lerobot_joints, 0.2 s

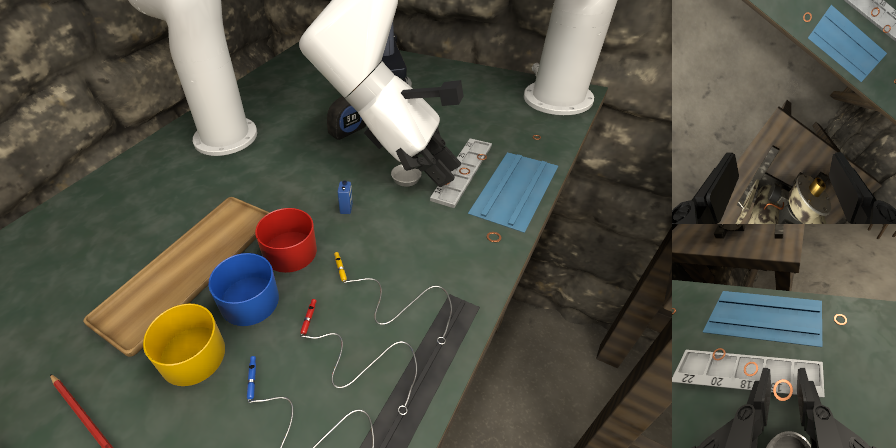R joints 135 26 -67 149 160 26 -137, 277 42 39, 36 62 -70, 86 -51 0, 28. L joints -30 -19 24 135 19 61 -107, 453 324 229, 6 -15 -99, -100 2 -7, 89. Camera 834 -130 470, -72 0 -69, 8 99 -9
{"right_j1.pos": 135.4, "right_j2.pos": 25.9, "right_j3.pos": -66.5, "right_j4.pos": 149.0, "right_j5.pos": 160.4, "right_j6.pos": 26.5, "right_j7.pos": -137.3, "right_grip.pos": 31, "left_j1.pos": -29.5, "left_j2.pos": -18.6, "left_j3.pos": 23.7, "left_j4.pos": 134.8, "left_j5.pos": 18.8, "left_j6.pos": 61.0, "left_j7.pos": -107.4, "left_grip.pos": 100}

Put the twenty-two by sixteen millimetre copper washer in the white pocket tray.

{"right_j1.pos": 134.7, "right_j2.pos": 27.0, "right_j3.pos": -65.4, "right_j4.pos": 148.9, "right_j5.pos": 160.9, "right_j6.pos": 27.2, "right_j7.pos": -136.8, "right_grip.pos": 31, "left_j1.pos": -29.5, "left_j2.pos": -18.6, "left_j3.pos": 23.7, "left_j4.pos": 134.8, "left_j5.pos": 18.8, "left_j6.pos": 61.0, "left_j7.pos": -107.4, "left_grip.pos": 100}
